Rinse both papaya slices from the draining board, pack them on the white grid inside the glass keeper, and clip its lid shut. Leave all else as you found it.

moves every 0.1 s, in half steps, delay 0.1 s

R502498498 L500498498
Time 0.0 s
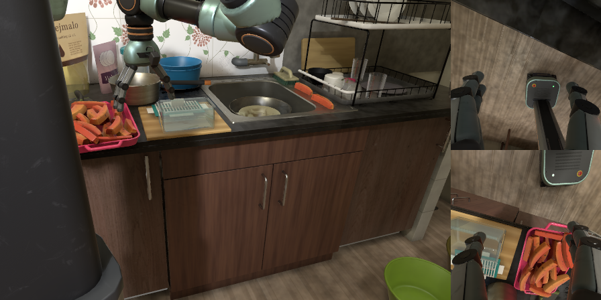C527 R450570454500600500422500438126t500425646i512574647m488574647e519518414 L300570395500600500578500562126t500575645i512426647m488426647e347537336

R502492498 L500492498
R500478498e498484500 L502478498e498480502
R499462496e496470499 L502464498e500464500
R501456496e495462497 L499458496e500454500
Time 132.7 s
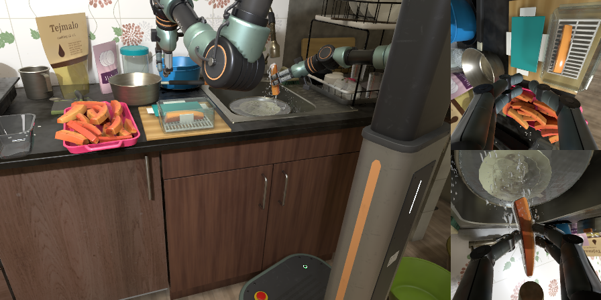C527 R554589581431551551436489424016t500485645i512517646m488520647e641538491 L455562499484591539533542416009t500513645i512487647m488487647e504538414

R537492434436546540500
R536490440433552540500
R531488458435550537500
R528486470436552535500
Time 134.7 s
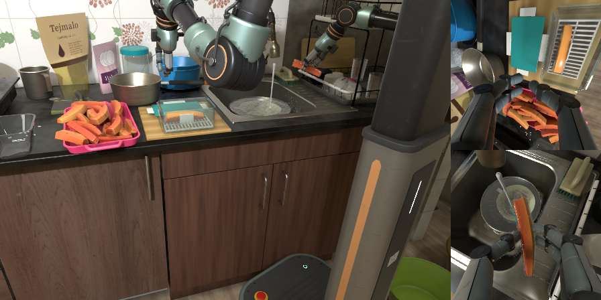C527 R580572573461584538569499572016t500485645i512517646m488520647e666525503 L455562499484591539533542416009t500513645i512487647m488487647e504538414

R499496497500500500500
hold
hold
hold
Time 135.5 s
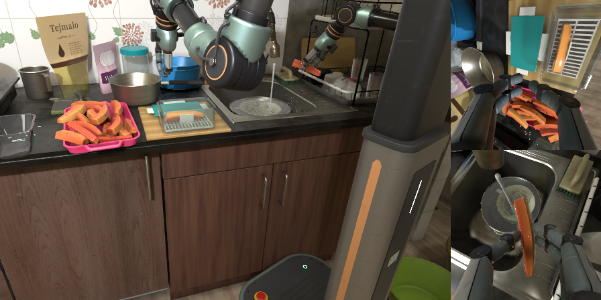C527 R579572573461584538569500572016t500485645i512517646m488520647e666525503 L454562498484591539534542416009t500513645i512487647m488487647e504538413

B491510535
R499496494 B488513546
B486516554
B484518562
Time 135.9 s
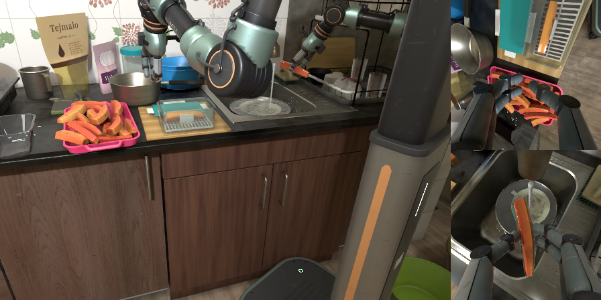C527 R563572566457584533561500579016t500485645i512517646m488520647e659525505 L448562477480591537543542420009t500513645i512487647m488487647e506538401

B482519569
B480520575
B479521580
B478522582
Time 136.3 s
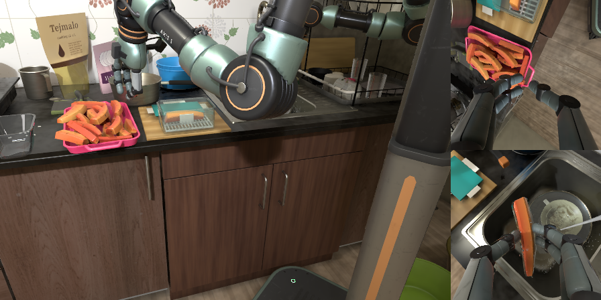C527 R536572548451584524543500590016t500485645i512517646m488520647e643525508 L441562438473591532558542431009t500513645i512487647m488487647e514538376

B478523582
B478523582
B479522580
B480521578
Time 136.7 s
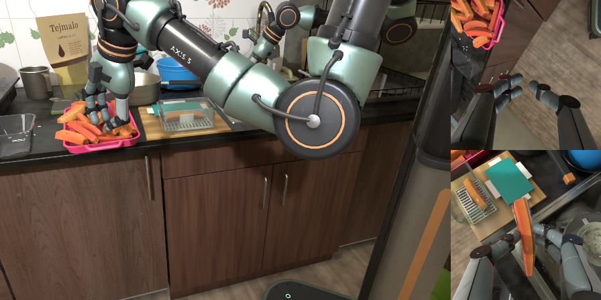C527 R511572520447584512521500598016t500485645i512517646m488520647e624525507 L445562391466591525573542447009t500513645i512487647m488487647e529538348

B481519572
B483517565
B486515556
B489513546
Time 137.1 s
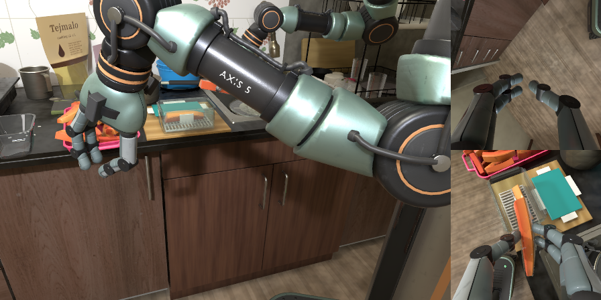C527 R495572493446584501501499600016t500485645i512517646m488520647e608525503 L456562353461590518582543462009t500513645i512487647m488487647e549538327

B491511537
B493508528
B496504516
hold
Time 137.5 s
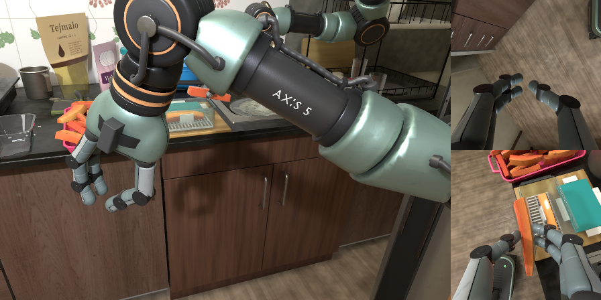C527 R489572479446584495491499600016t500485645i512517646m488520647e599525499 L464562335460591514586542471009t500513645i512487647m488487647e560538318

hold
hold
hold
hold
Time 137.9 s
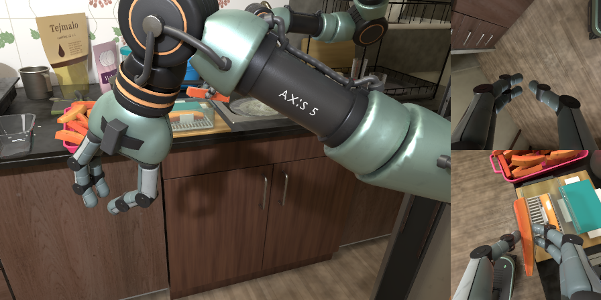C527 R489572479446584495490500600016t500485645i512517646m488520647e598525499 L465562335460591513586542471009t500513645i512487647m488487647e562538318

hold
hold
hold
hold
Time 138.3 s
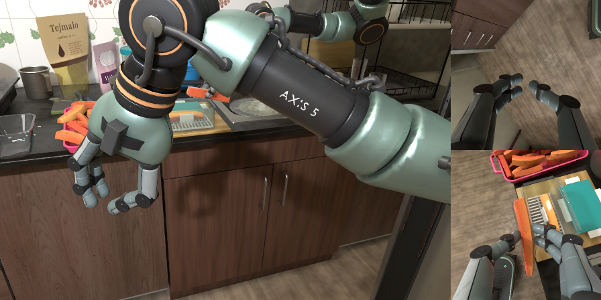C527 R489572478446584495490500600016t500485645i512517646m488520647e598525499 L465562335460591514586542471009t500513645i512487647m488487647e562538318

hold
hold
hold
hold
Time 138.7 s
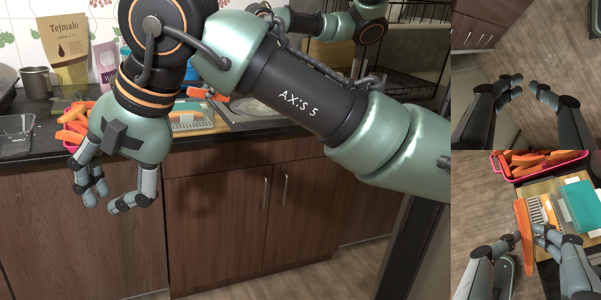C527 R489572478446584495490500600016t500485645i512517646m488520647e598525499 L465562335460591513586542471009t500513645i512487647m488487647e562538318

hold
hold
hold
hold
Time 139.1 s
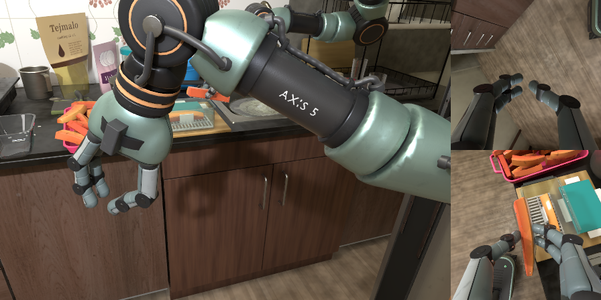C527 R489572478446584495490500600016t500485645i512517646m488520647e598525499 L465562335460591513586542471009t500513645i512487647m488487647e562538318

hold
hold
hold
hold
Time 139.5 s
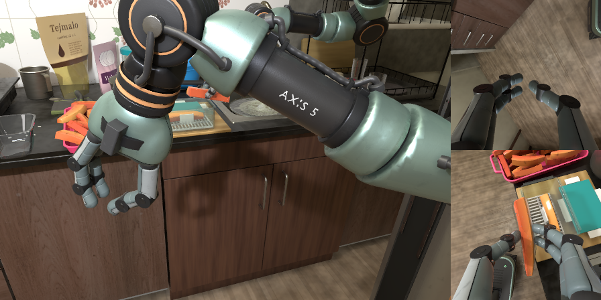C527 R489572478446584495490500600016t500485645i512517646m488520647e598525499 L465562335460591513586542471009t500513645i512487647m488487647e562538318

hold
hold
hold
hold
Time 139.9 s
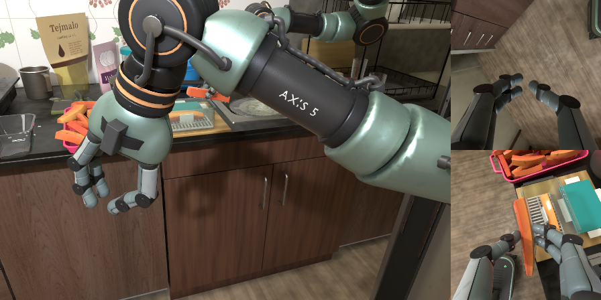C527 R489572478446584495490500600016t500485645i512517646m488520647e598525499 L465562335460591513586542471009t500513645i512487647m488487647e562538318

hold
hold
hold
hold
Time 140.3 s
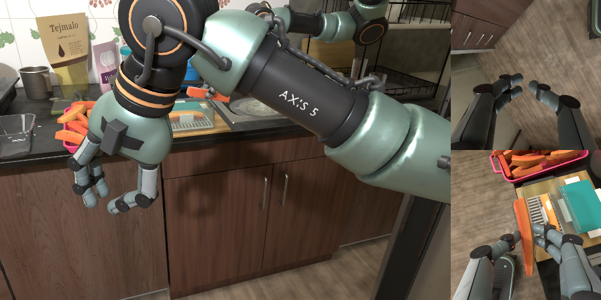C527 R489572478446584495490500600016t500485645i512517646m488520647e598525499 L465562335460591513586542471009t500513645i512487647m488487647e562538318

hold
hold
hold
hold
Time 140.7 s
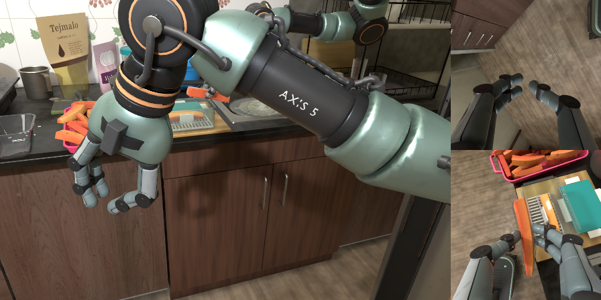C527 R489572478446584495490500600016t500485645i512517646m488520647e598525499 L465562335460591513586542471009t500513645i512487647m488487647e562538318

hold
hold
hold
R498498500500500498500
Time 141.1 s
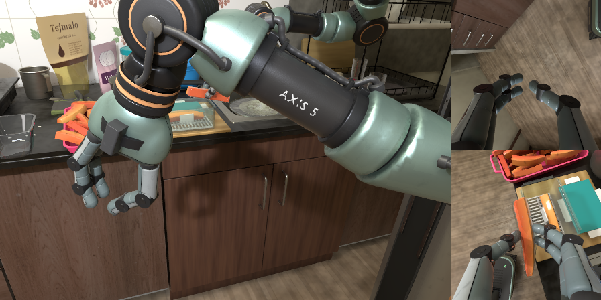C527 R489572478446584495490500600016t500485645i512517646m488520647e598525499 L465562335460591513586542471009t500513645i512487647m488487647e562538318

R483498507500498490500
R464496515500496480500
R443496523498492468500
R428496530496490458500
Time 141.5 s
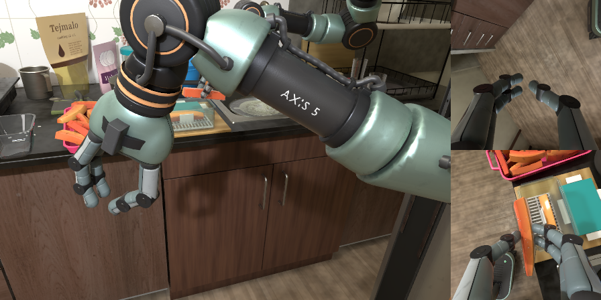C527 R484572481455589494488501599016t500485645i512517646m488520647e591527498 L465562335460591513586542471009t500513645i512487647m488487647e562538318

R428502528495490454500
R437512520493492450500
R455528510491498451500
R472540503489504451500
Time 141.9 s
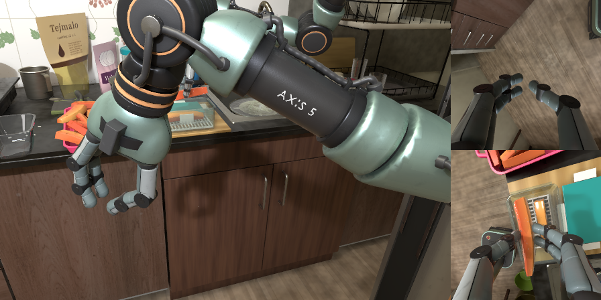C527 R471575486487598487484511598016t500485645i512517646m488520647e561531490 L464562335460591513586542471009t500513645i512487647m488487647e562538318

R486548501492508455500
R490544502495508460500
R494538501498506466500
R496530503501504471500
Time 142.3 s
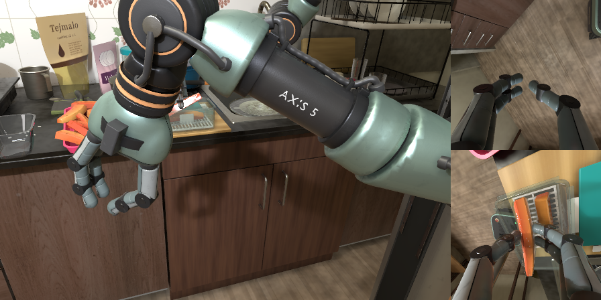C527 R468584486517597481493520598016t500485645i512517646m488520647e538525482 L465562335460591513586542471009t500513645i512487647m488487647e562538318

R500518502501502484500
L502498500
R504498501502500500500t500507497
Rt500505498i500495499m500495499
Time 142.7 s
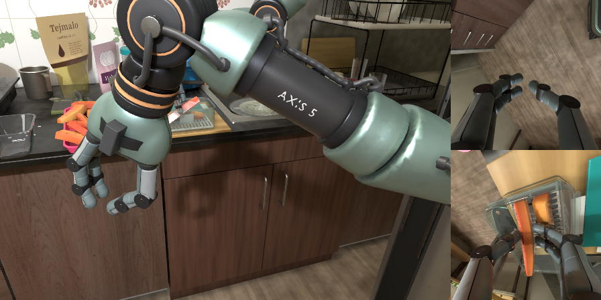C527 R467588486527594481497521598016t500485645i512517646m488520647e528519479 L465562335460591513586542471009t500513645i512487647m488487647e562538317

R504498499
Rt500506498
hold
hold
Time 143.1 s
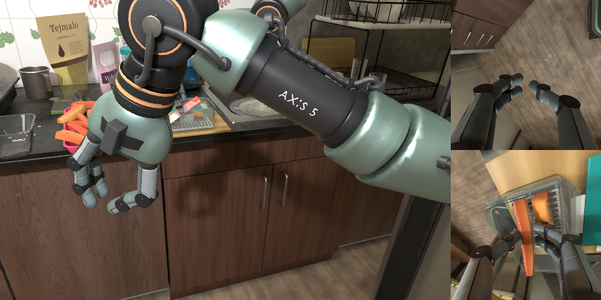C527 R467588486527594481497520598017t500484645i512517647m488520647e528519479 L465562335460591513586542471009t500513645i512487647m488487647e562538318

Rt500505498i500496499m500496499 Lt500505501i500496500m500496500
Rt500502500i500499500m500499500 Lt500513501i500488500m500488500
Rt500499500i500501500m500501500 Lt500521500i500480500m500480500
Rt500498500i500502500m500502500 Lt500525500i500475500m500475500
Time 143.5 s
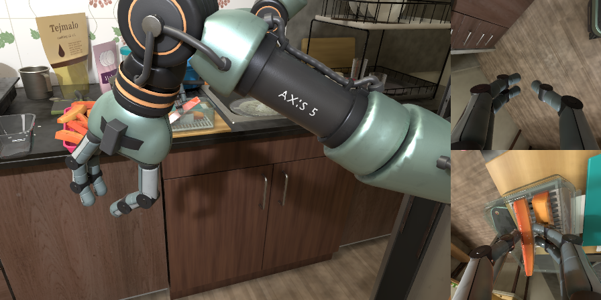C527 R467588486527594481497520598018t500484646i512518647m488520647e528519479 L465562335460591513586542471022t500521646i512481647m488481647e562538318

Rt500498500i500502500m500502500 Lt500527500i500472500m500472500
Rt500497500 Lt500528499i500471499m500471499
Rt500497500m500498500 Lt500526499i500473499m500473499
Lt500519499i500479499m500479499
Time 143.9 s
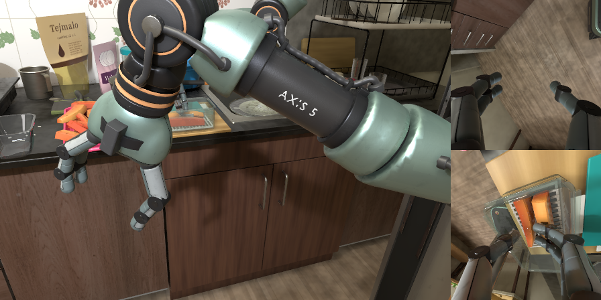C527 R467588486527594481497520598023t500481646i512520647m488522647e528519479 L465562335460591513586542471086t500553646i512449647m488449647e562538318

Lt500512500
Lt500506500
Lt500503500
Lt500501500
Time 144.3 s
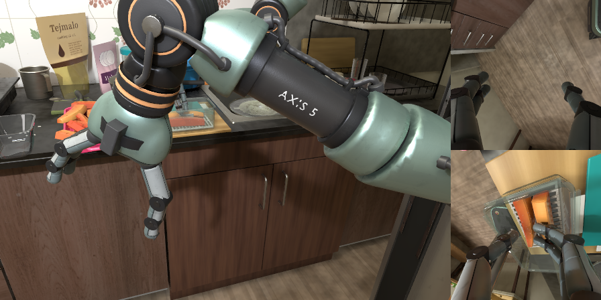C527 R467588486527594481497520598023t500480646i512520647m488520647e528519479 L465562335460591513586542471118t500568646i512433647m488433647e562538318

hold
hold
hold
hold
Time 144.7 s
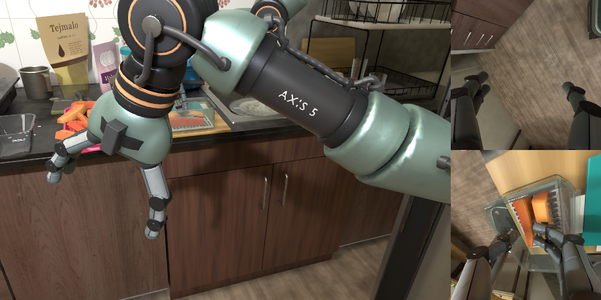C527 R467588486527594481497520598023t500479646i512520647m488520647e528519479 L465562335460591513586542471119t500569646i512433647m488433647e562538318

R502496500500500502500
R504482497500498512500
R506466497500496524500
R510458498503494536500
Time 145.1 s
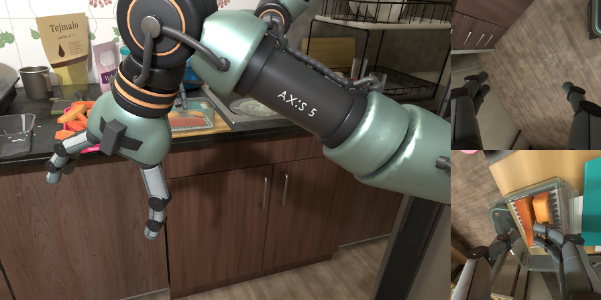C527 R467585486522596482495520598023t500479646i512520647m488520647e530521479 L464562335460591514586542471119t500569646i512433647m488433647e562538318

R510458498506494544500
R513462493508494545500
R523466481509496547500
R533472467509498547500
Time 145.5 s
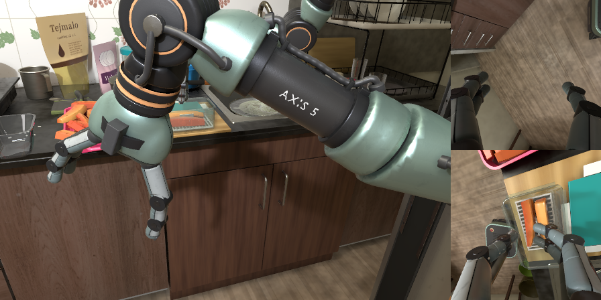C527 R469577485493599487486512598023t500479646i512520647m488520647e549530484 L465562335460591513586542471119t500569646i512433647m488433647e562538318

R549478448507502546500
R562484431505506540500
R570488426503508536500
R564490429500508535500
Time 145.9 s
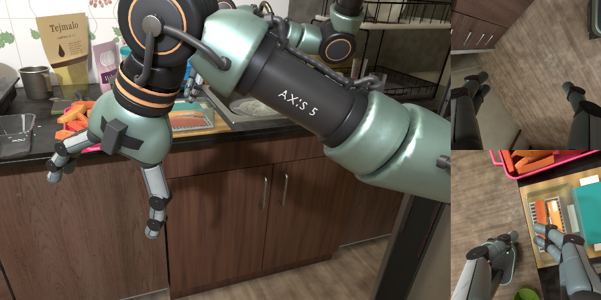C527 R478573474463593493486502599023t500479646i512520647m488520647e575535485 L465562335460591513586542471119t500569646i512433647m488433647e562538318

R552492443499508529500
R537494458500506520500
R520496478500502510500
hold
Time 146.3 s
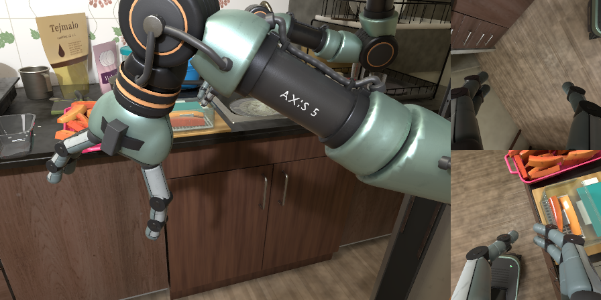C527 R488572463446584495490500600023t500479646i512520647m488520647e596537473 L465562335460591514586542471119t500569646i512433647m488433647e562538318

hold
R502500502500500500500
hold
hold
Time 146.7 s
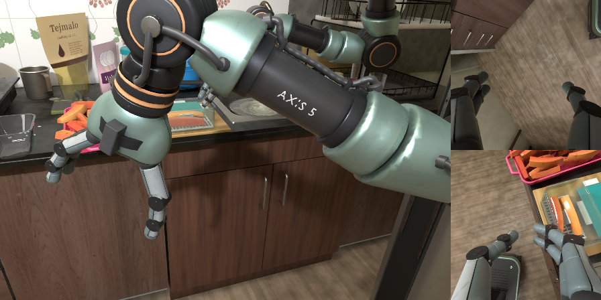C527 R488572463446584495490500600023t500479646i512520647m488520647e598537472 L464562335460591513586542471119t500569646i512433647m488433647e561538318

hold
hold
L504498499
hold
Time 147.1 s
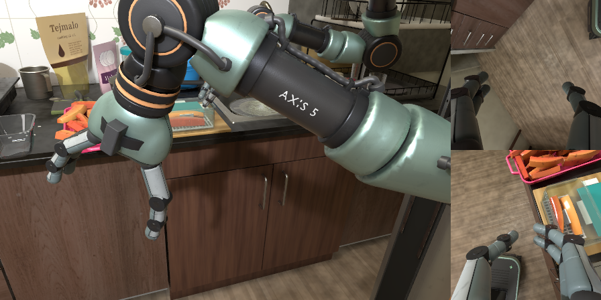C527 R488572463446584495490500600023t500479646i512520647m488520647e598537472 L465562335460591514586542471119t500569646i512433647m488433647e562538318

hold
R502498500
hold
hold
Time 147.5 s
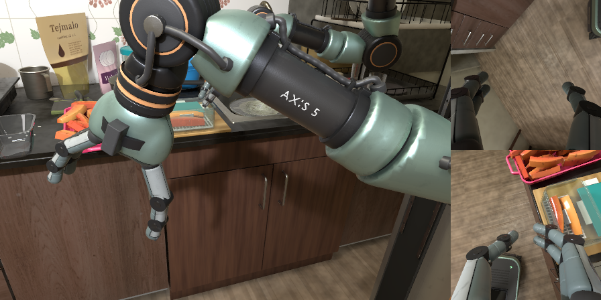C527 R488572463446584495490500600023t500479646i512520647m488520647e598537472 L465562335460591513586542471119t500569646i512433647m488433647e562538317

hold
hold
hold
B500500499
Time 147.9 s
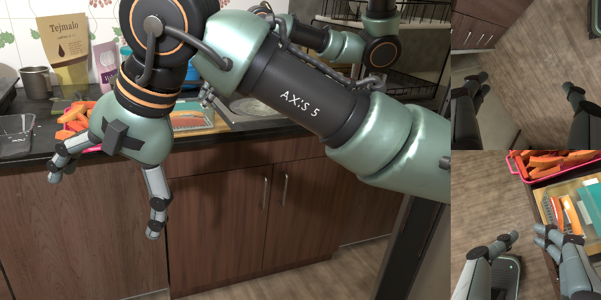C527 R488572463446584495490500600023t500479646i512520647m488520647e598537472 L465562335460591513586542471119t500569646i512433647m488433647e562538317

B502498493
B504494483
L500498502 B506490472
B508487462
